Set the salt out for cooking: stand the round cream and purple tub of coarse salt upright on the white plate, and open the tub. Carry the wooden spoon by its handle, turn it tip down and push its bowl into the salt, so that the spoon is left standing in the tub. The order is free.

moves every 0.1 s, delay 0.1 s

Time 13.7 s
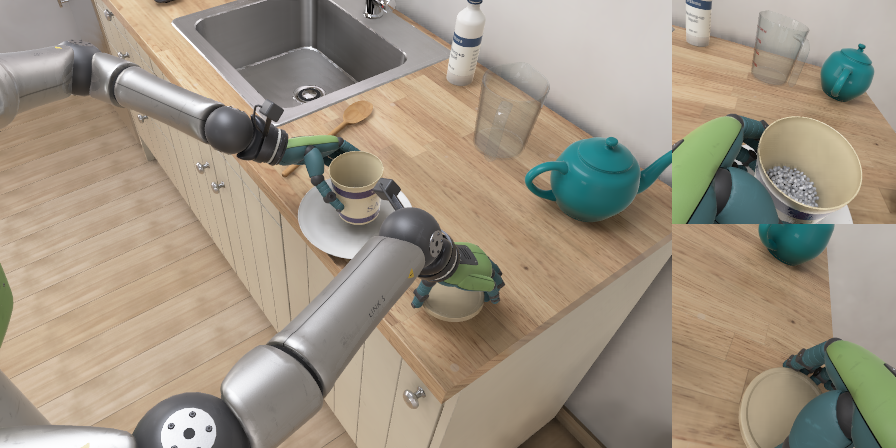C548 R543671372497600506593500537090t516496625i521602625m503598625r487596622l473598606e471614290 L506661414563558449437500422069t516495624i521410625m504410625r487416622l472415609e386636462

R500500499
hold
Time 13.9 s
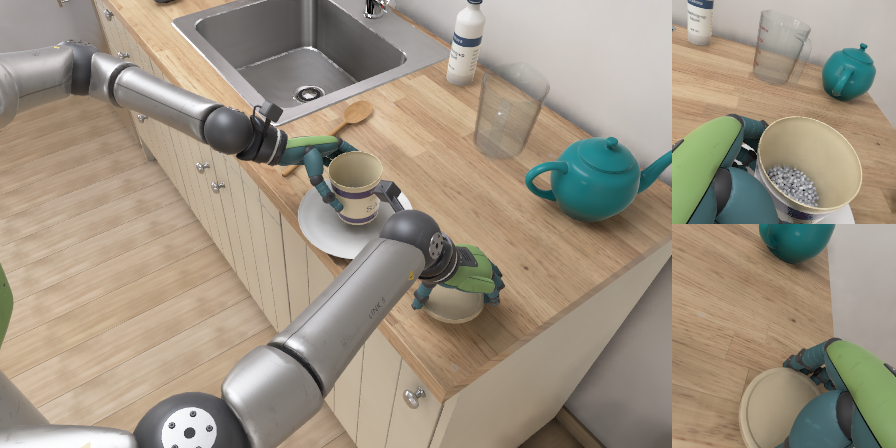C548 R543671372497600506593500537090t516496625i521602625m503598625r487596622l473598606e471614290 L506660414563558449437500422069t516495624i521410625m504410625r487416622l472415609e386636462

hold
R500502500t498512502i499497501r501498501 L500502501500500501500
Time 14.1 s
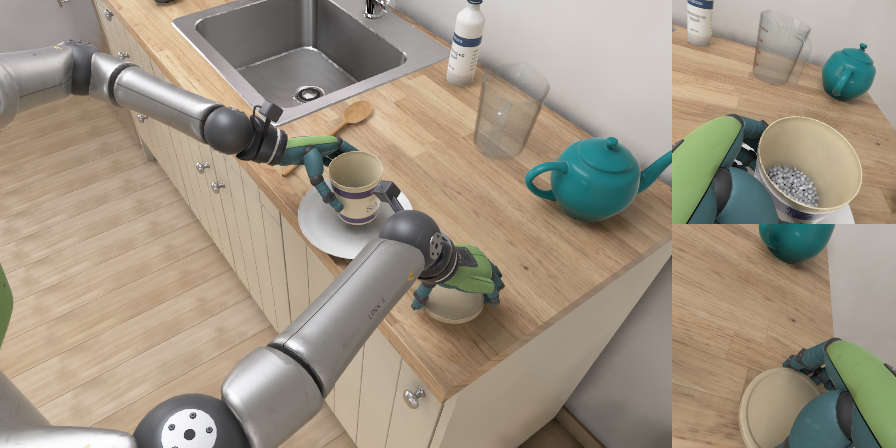C548 R543671372497600506593500537090t516496625i521602625m503598625r487596622l473598606e471614290 L506660414563558449437500422069t516495624i521410625m504410625r487416622l472415609e386636462

R500504500 L500505501501500502500
R500507500 L500507501501500503500
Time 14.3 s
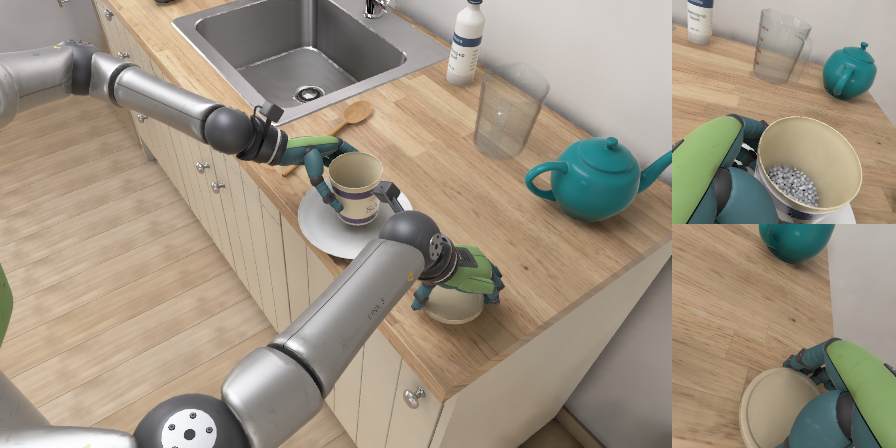C548 R543672372497600506593500537090t515495625i521602625m503599625r488597622l473598606e471615290 L506662415562560450437500422069t516495624i521410625m504410625r487416622l472415609e386636462

R500507500 L499507500501500503500
R500507501 L499507500501500503500
